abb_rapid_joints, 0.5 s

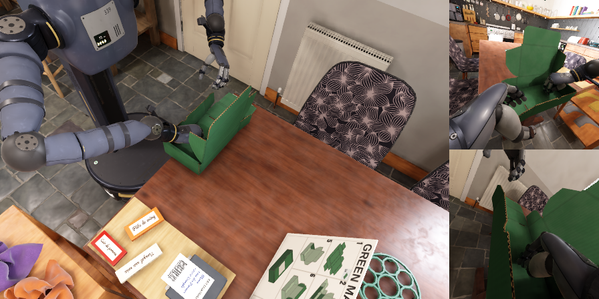R joints 79 38 -109 109 39 -26 38, 491 -18 766, 16 14 -98, 48 86 20, 0, tips 13 48 122, 21 44 123, 5 51 125, -12 50 121, -27 53 110. L joints 20 88 -50 133 71 -10 53, 385 186 864, -4 -73 -68, -99 12 -7, 56, tips 15 -11 124, 21 -82 125, 4 -83 125, -13 -83 121, -27 -85 110. Torso joints 611. Base. Camera 865 -444 1612, -28 47 -84, 81 59 6
T_ROB_R: MoveAbsJ [78.6,38.2,-108.7,108.5,39.3,-25.8,37.5], vmax, fine, tool0;
T_ROB_R: g_MoveTo 0.0;
T_ROB_R: Set_thumb [12.5,48.4,121.7];
T_ROB_R: Set_index [21.0,44.2,122.7];
T_ROB_R: Set_middle [5.1,51.4,124.9];
T_ROB_R: Set_ring [-12.2,50.5,121.5];
T_ROB_R: Set_little [-27.1,53.3,109.6];
T_ROB_L: MoveAbsJ [19.8,88.3,-49.8,133.4,71.2,-10.4,53.1], vmax, fine, tool0;
T_ROB_L: g_MoveTo 56.0;
T_ROB_L: Set_thumb [14.7,-11.3,124.3];
T_ROB_L: Set_index [21.3,-82.0,125.3];
T_ROB_L: Set_middle [4.0,-82.6,125.2];
T_ROB_L: Set_ring [-12.7,-83.1,121.4];
T_ROB_L: Set_little [-27.4,-85.2,109.7];
Set_torso [610.9];
Set_base [0.0,0.0,0.0];

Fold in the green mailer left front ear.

T_ROB_R: MoveAbsJ [76.8,37.5,-109.6,106.0,38.7,-25.2,37.3], vmax, fine, tool0;
T_ROB_R: Set_thumb [18.7,74.0,107.7];
T_ROB_R: Set_index [19.1,33.3,117.0];
T_ROB_R: Set_middle [4.7,41.2,120.5];
T_ROB_R: Set_ring [-12.2,50.4,121.5];
T_ROB_R: Set_little [-27.0,53.3,109.6];
T_ROB_L: MoveAbsJ [35.1,93.0,-75.3,136.7,14.6,-5.4,113.7], vmax, fine, tool0;
T_ROB_L: g_MoveTo 59.7;
T_ROB_L: Set_thumb [14.8,-10.1,124.3];
T_ROB_L: Set_index [21.3,-83.7,125.3];
T_ROB_L: Set_middle [4.0,-84.3,125.2];
T_ROB_L: Set_ring [-12.7,-84.8,121.4];
T_ROB_L: Set_little [-27.4,-87.0,109.7];
Set_torso [609.5];
